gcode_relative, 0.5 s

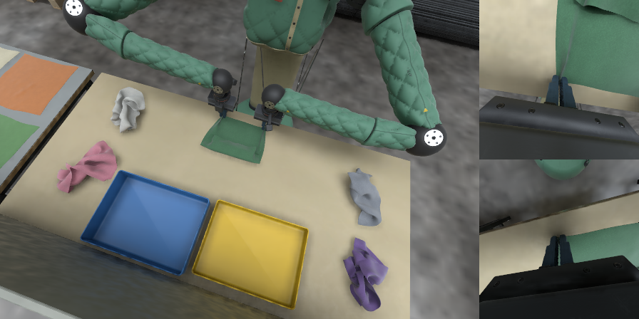R 450 -142 13, 0 0 -100, 1 100 0, 6. L 452 59 13, 0 0 -100, -2 -100 0, 5. Base. Camera 988 84 847, -39 -9 -92, -31 95 4

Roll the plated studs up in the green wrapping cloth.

T1 G91 G1 X0.9 Y3.5 Z0.0 A0.0 B0.0 C0.0 S0.7
T2 G91 G1 X0.4 Y-3.1 Z0.0 A0.1 B0.0 C-0.1 S0.0
